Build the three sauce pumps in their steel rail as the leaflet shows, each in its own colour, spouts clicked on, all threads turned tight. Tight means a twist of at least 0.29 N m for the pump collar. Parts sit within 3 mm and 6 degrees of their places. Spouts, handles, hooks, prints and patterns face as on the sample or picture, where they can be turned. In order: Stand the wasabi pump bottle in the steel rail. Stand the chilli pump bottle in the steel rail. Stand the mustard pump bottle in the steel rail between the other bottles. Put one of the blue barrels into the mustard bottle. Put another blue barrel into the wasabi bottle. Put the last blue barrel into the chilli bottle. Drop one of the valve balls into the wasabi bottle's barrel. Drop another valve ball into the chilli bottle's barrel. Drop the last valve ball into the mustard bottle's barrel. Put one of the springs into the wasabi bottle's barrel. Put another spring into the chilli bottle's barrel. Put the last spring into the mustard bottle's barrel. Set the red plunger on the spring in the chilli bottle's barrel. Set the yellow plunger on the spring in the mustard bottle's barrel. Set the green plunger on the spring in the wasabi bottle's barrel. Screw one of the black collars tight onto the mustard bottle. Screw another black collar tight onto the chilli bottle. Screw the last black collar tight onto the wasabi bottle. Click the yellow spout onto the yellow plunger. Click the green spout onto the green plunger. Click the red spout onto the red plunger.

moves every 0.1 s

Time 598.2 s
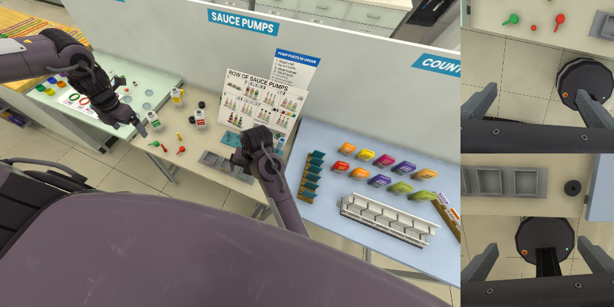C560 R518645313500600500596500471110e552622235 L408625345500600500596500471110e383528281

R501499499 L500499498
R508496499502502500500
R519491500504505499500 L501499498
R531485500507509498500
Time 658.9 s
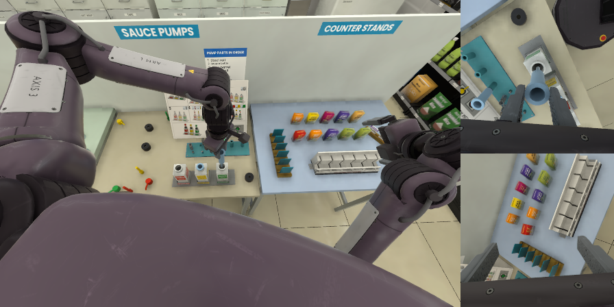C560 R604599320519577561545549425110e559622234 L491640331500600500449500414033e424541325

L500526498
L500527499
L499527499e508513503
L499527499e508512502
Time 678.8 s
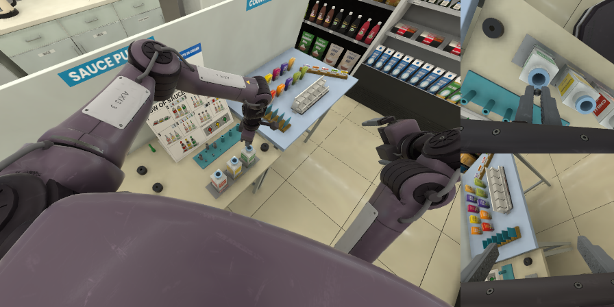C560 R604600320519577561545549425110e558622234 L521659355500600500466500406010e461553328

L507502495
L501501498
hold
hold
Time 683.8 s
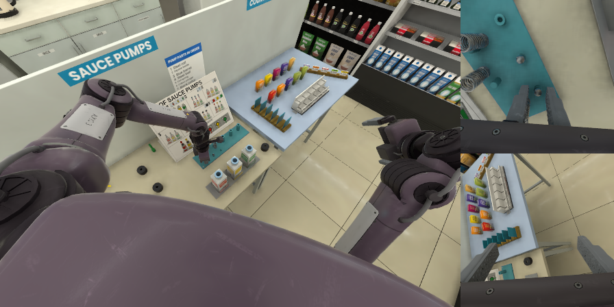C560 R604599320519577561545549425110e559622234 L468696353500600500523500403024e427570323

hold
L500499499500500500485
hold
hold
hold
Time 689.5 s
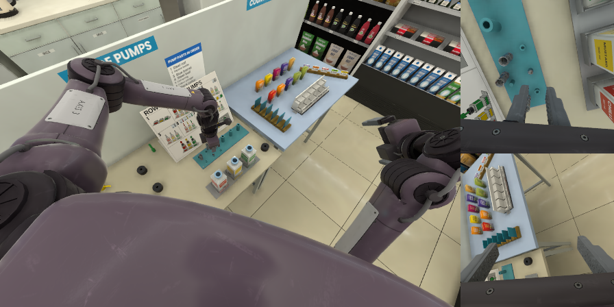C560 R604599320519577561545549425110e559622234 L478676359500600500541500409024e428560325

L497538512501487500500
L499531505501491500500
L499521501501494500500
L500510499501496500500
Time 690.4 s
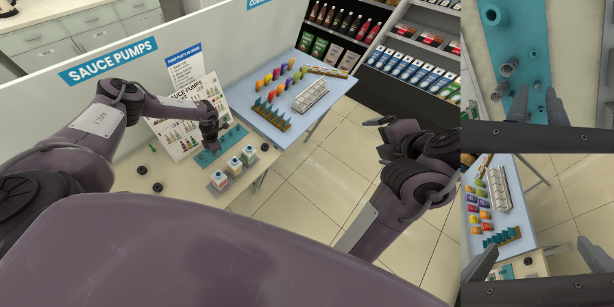C560 R604599320519577561545549425110e559622234 L477690362500600500554501416024e435571324

L499514497
L500512499
L500507499
hold
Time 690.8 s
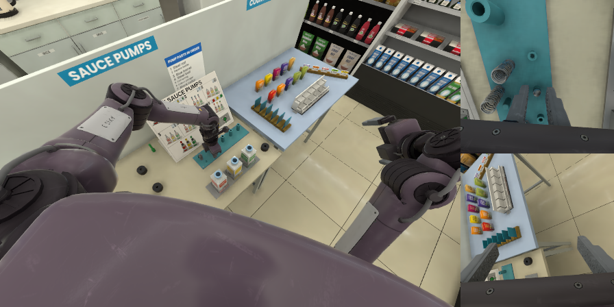C560 R604599320519577561545549425110e559622234 L477695361500600500553500415024e438574324

hold
L500499498500500500485
hold
L500499499
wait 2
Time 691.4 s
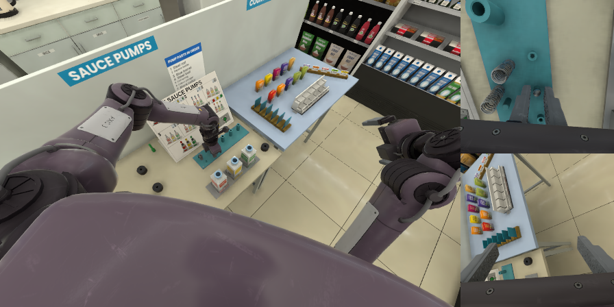C560 R604599320519577561545549425110e559622234 L477695361500600500553500415018e438574324

hold
hold
hold
L500488499500502500497
L500477498500505500500
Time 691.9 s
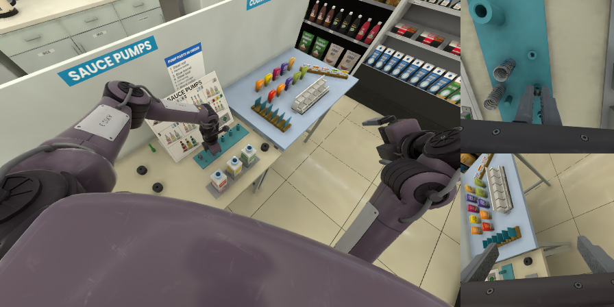C560 R604599319519577561545549425110e559622234 L477694361500600500552500415010e437572324

L503470497500510500500
L505466494500514500500
L509465491500517500500
L513467487500518500500e498477504
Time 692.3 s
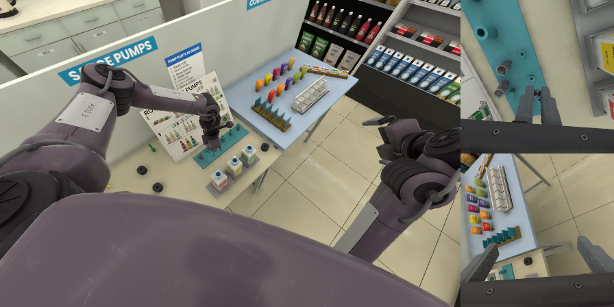C560 R604599319519577561545549425110e559622234 L480679359500600500534500406010e432563326

L517470484500518500500e503479504
L520473482500517500500
L522476479500517500500
L524479478500518500500
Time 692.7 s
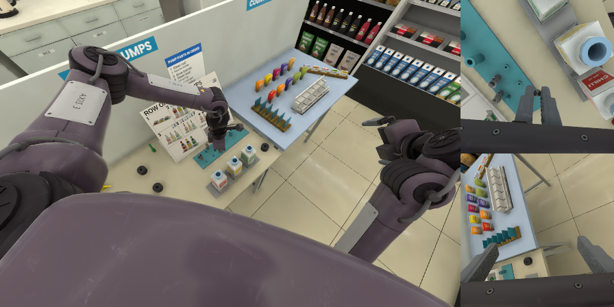C560 R604600320519577561545549425110e559622234 L490667351500600501504501400010e432555327

L525481477499518501500
L526483477499517501500
L526485478500516500500e519490503
L523488478500515500500
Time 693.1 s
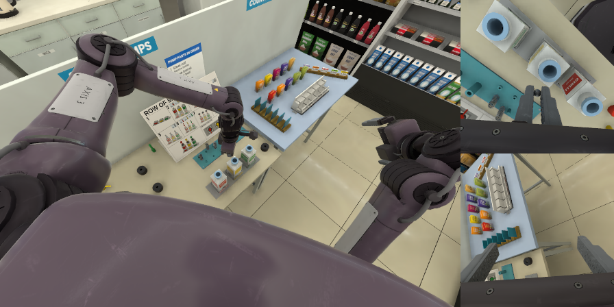C560 R604600320519577561545549425110e559622234 L501660341500600500478500402010e439551329

L518495483500513500500
L511501489500509500500
L505502495
L501501498
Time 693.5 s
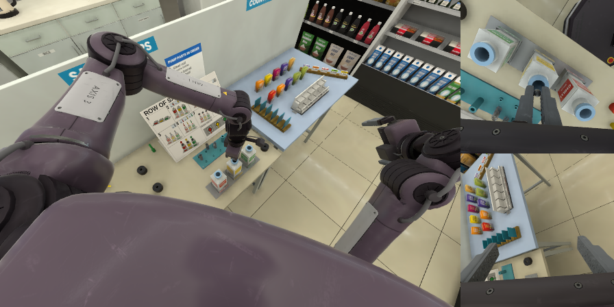C560 R604600320519577561545549425110e559622234 L506660338499600500468500405010e444550329

L499500499500500499500
hold
hold
hold
hold
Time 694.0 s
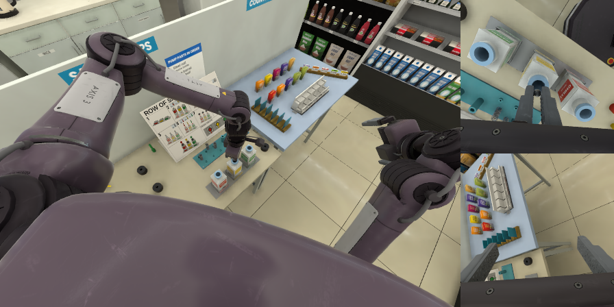C560 R604600320519577561545549425110e559622234 L505660338500600500467500405010e443550329

L499505499
L499511498
L499511498
L500508499
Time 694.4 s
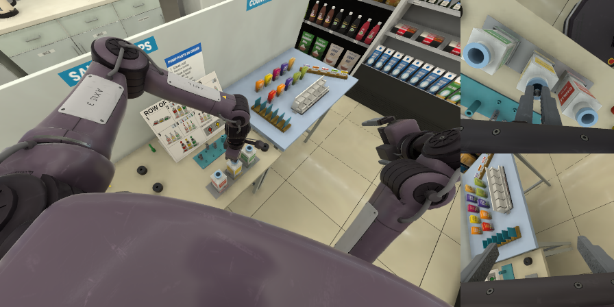C560 R604600320519577561545549425110e559622234 L505663337500600500467500405010e444552329

hold
L499500499
L499499499
hold
L499499499500500500514
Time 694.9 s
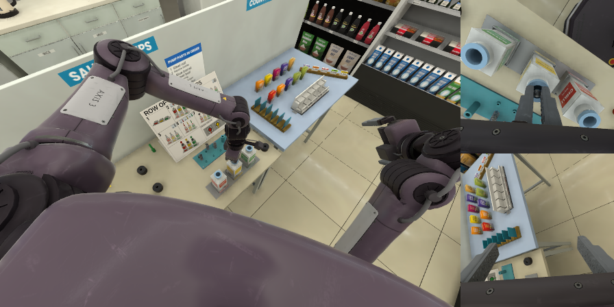C560 R604600320519577561545549425110e559622234 L505665337500600500468500405010e444553329

hold
hold
hold
hold
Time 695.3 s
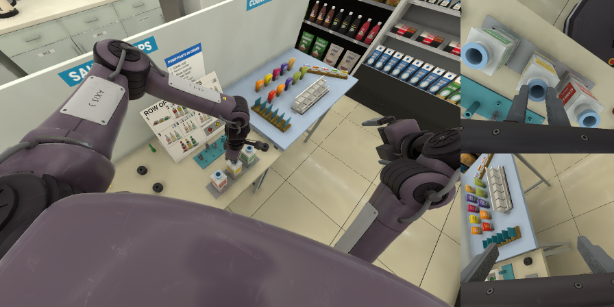C560 R604600320519577561545549425110e559622234 L505665337500600500467500405024e444553329

hold
hold
hold
hold
L499498499500500500509
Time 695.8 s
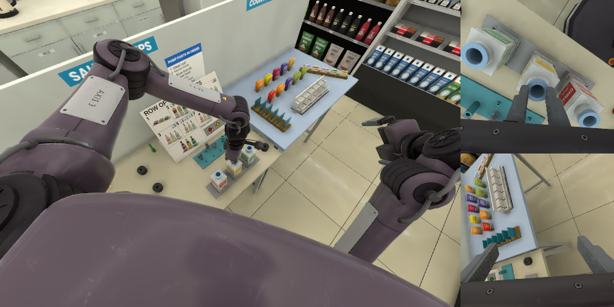C560 R604600320519577561545549425110e559622234 L505665337500600500468500405024e444553329

L498491502500498500500
L495485506500495500500
L488488515500490500500
L482494524500486500500
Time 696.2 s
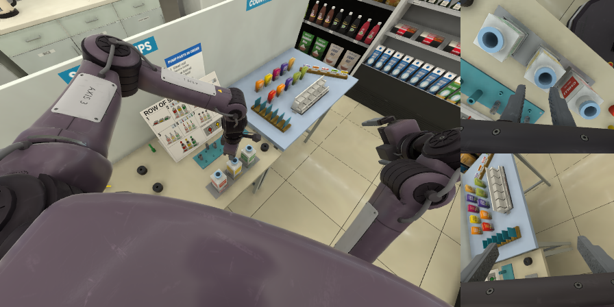C560 R604600320519577562545549425110e558622234 L501660343500600500478500402033e441551329

L478500530500484500500e490499499
L477504531500483500500
L477505531500483500500
L477507530500483500500
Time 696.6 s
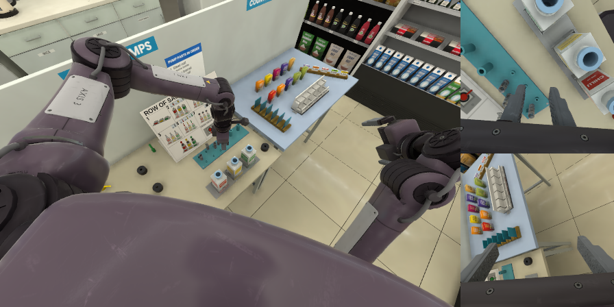C560 R604600320519577561545549425110e559622234 L491662357500600500504500400033e436552328

L478509530500483500500
L479513529501483500500
L480518527501483500500
L482523523500484500500
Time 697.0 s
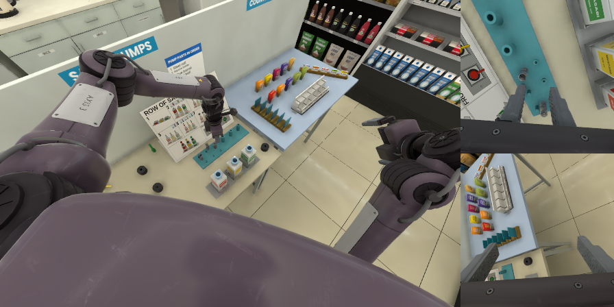C560 R604600319519577561545549425110e559622234 L482669370500600500530500405033e435557328

L487527517500485500500
L491528512501486500500
L495523506501488500500
L498516501501492500500
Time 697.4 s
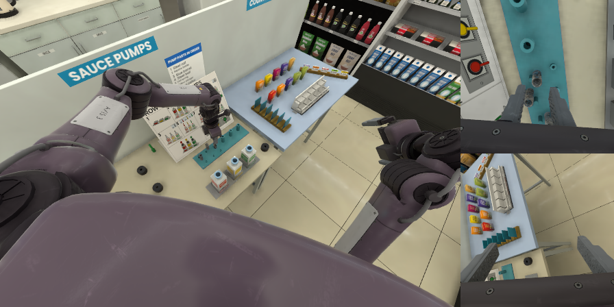C560 R604600319519577561545549425110e559622234 L478681374500600500549500413033e440566326

L500508499500496500500
hold
hold
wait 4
L499498499
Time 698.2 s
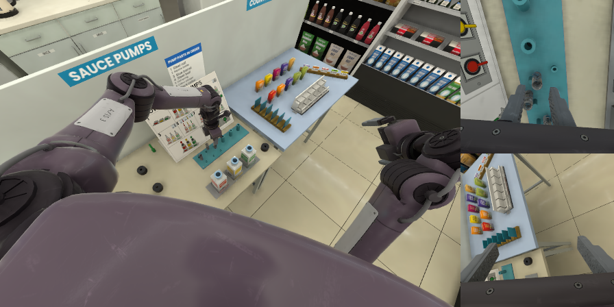C560 R604600319519577561545549425110e559622234 L478682374500600500550500414033e441568326

hold
hold
hold
L500506499
L501513500
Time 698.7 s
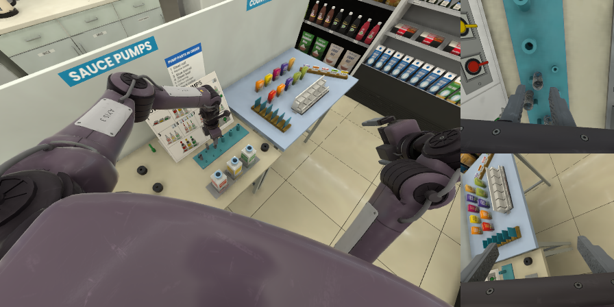C560 R604600319519577561545549425110e559622234 L478683375500600500551500414033e442569326

L501514499
L500512498
L500507498
hold
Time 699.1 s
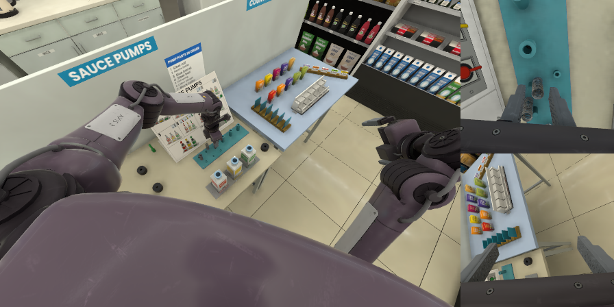C560 R604600319519577561545549425110e559622234 L478689375500600499550499414033e445573325

L499499499501500500500
L499498499501500500481
hold
hold
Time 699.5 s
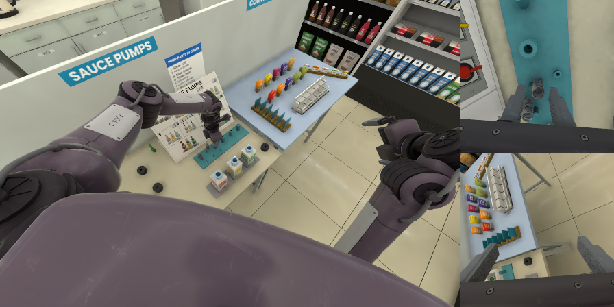C560 R604600319519577561545549425110e559622234 L478688375500600500550500414033e445573325

hold
hold
hold
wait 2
L500488498e500491504
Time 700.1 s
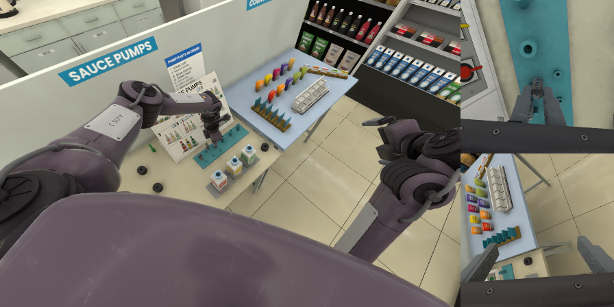C560 R604600319519577561545549425110e559622234 L478688375500600500550500414017e445573325

L501475498500502500500
L504464497500508500500
L507460494500514500500
L515460491500517500500
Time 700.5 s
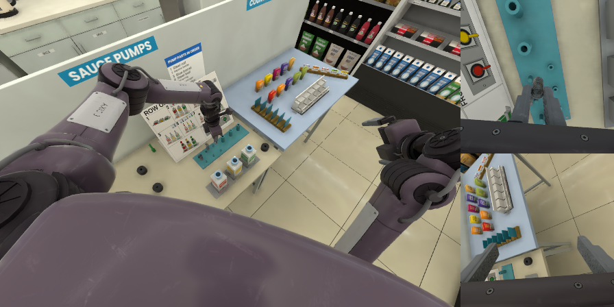C560 R604600319519577561545549425110e559622234 L480674374500600501540501408017e439562327

L523463487499518500500
L530468485499518501500
L534474483500518501500e520483504
L536479481500518500500e522484503
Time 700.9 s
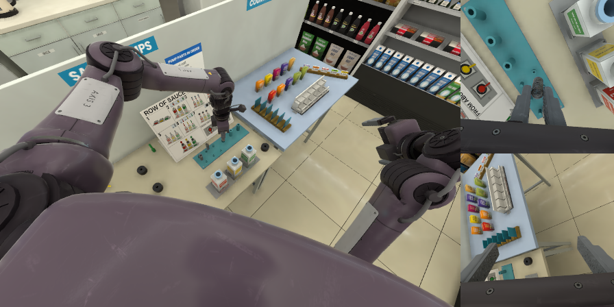C560 R604600319519577561545549425110e559622234 L493660368500600500513500401017e442553329

L537481481500518500500e524489502
L538483480500518500500e526492501
L538485480500518500500
L537487481500518500500
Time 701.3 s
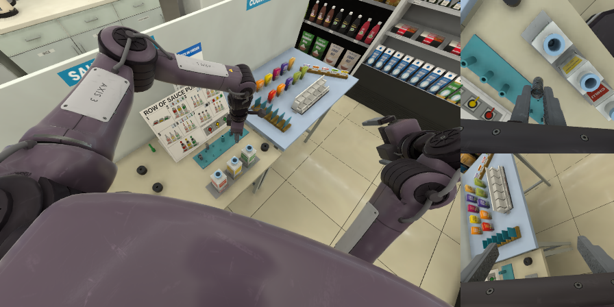C560 R604599319519577561545549425110e559622234 L510653360500600500485500401017e452547329

L535490482500517499500
L526497486500513500500
L516502491500508500500
L507503495500504499500
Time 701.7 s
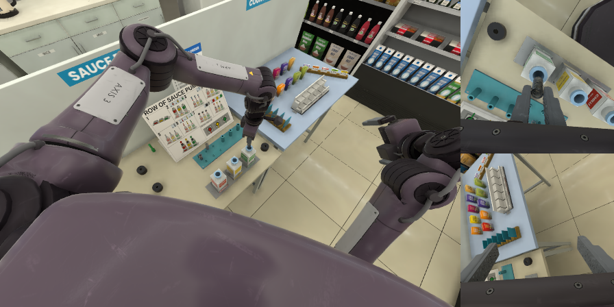C560 R604599320519577561545549425110e559622234 L522651355500600500465500406017e461547329

hold
hold
hold
hold
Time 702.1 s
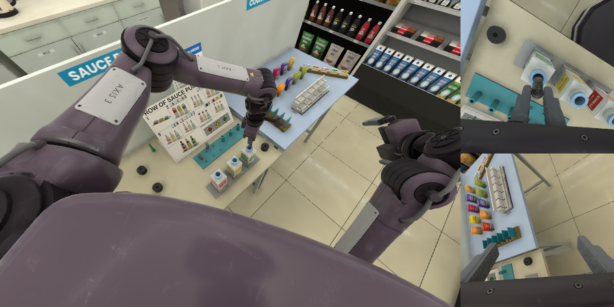C560 R604599319519577561545549425110e559622234 L522651354500600500464500407017e461547328

hold
L499503499
L499508499
L499511498
L499511499
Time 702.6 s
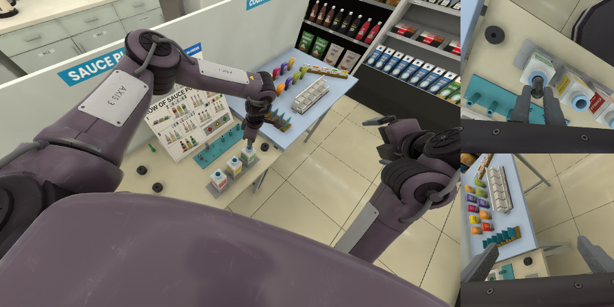C560 R604599319519577561545549425110e559622234 L522655354500600500464500407017e462549328

L499511500
L499515499
L499517499
L500512500
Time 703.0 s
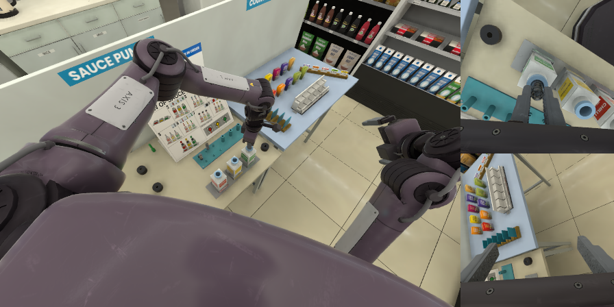C560 R604599320519577561545549425110e559622234 L522660354500600500464500407016e463553328

L499510498
L499507498
L499503499
hold
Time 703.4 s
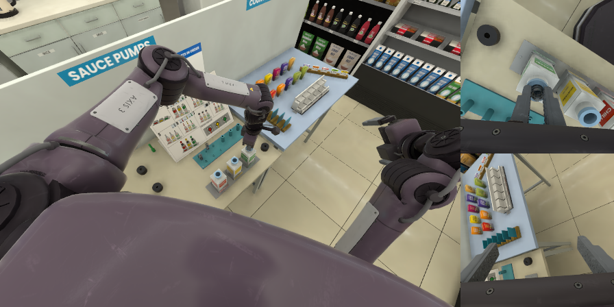C560 R604599319519577562545549425110e559622234 L522664354500600500464500407016e464555328

hold
hold
hold
L499499499500500501517
hold
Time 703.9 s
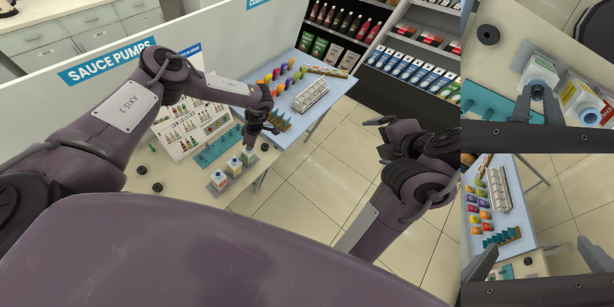C560 R604599319519577561545549425110e559622234 L522664354500600500464500407016e465555327

L499499498500500500500
hold
hold
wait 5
L498499500
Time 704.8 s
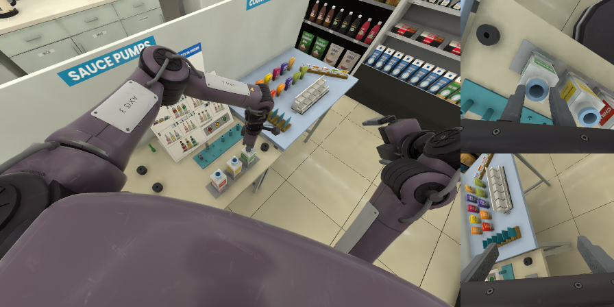C560 R604599319519577561545549425110e559622234 L522664354500600500464500407033e465555327

Le503498499
hold
hold
hold
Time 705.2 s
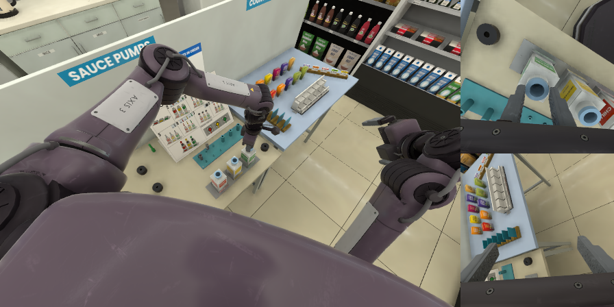C560 R604599319519577561545549425110e559622234 L522664354500600500464500407033e465555327

L495492499500498500500
L488485499500494500500
L475491500500489500500
L461502500500485500500
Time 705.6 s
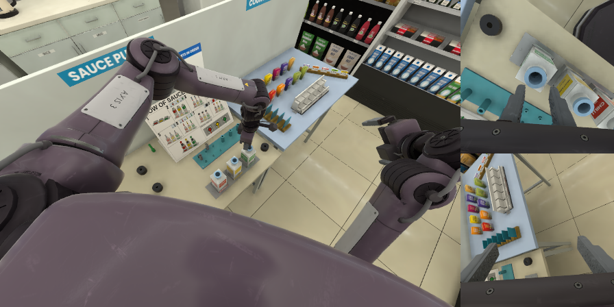C560 R604600319519577562545549425110e558622234 L516661354500600500473500404033e458552329

L455509501500483500500
L455512501500482500500e465506500
L456513501500482500500e467505498
L457513501500483500500e467506496
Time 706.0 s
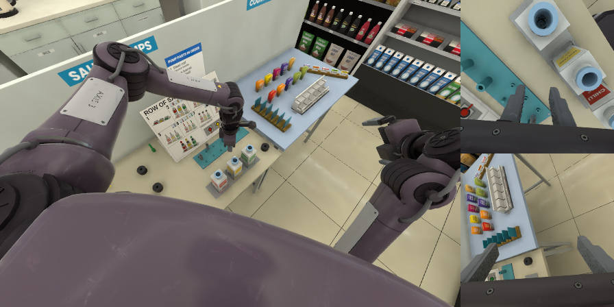C560 R604599319519577561545549425110e559622234 L500665355500600500497500400033e442554329

L457514500500483500500e469507495
L457515500500482500500e471507494
L457514501500482500500
L457514501500482500500
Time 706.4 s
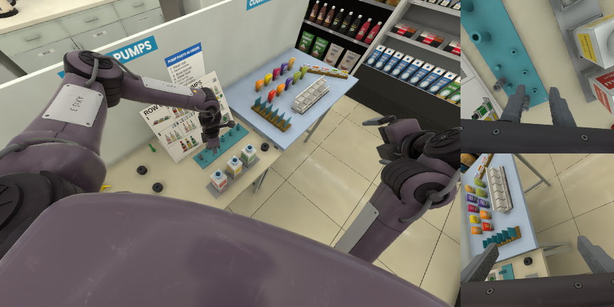C560 R604599320519577561545549425110e559622234 L478672355500600500527500404033e427557326

L460515501500483500500
L464517500500485500500
L475516500500488500500
L485513500500491500500
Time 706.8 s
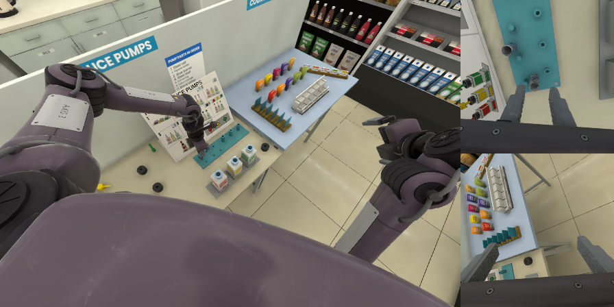C560 R604599320519577561545549425110e559622234 L464679356500600500547500412033e418561321

L494507500
hold
hold
hold
hold
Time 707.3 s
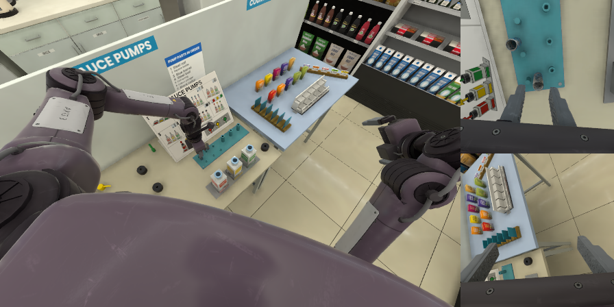C560 R604599320519577561545549425110e559622234 L461682356500600500552500415033e418562321

hold
L501499498
L502499498
hold
hold
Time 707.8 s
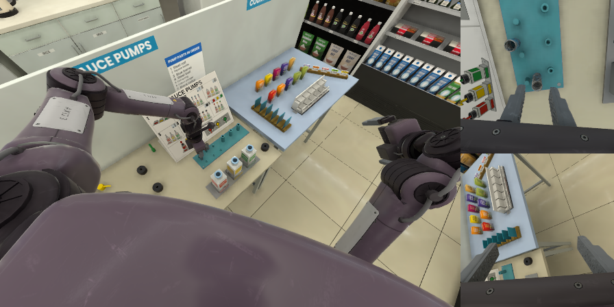C560 R604599320519577561545549425110e559622234 L462682356500600500552500415033e418562321

hold
L500505499
L500512499e509505502
L500514498
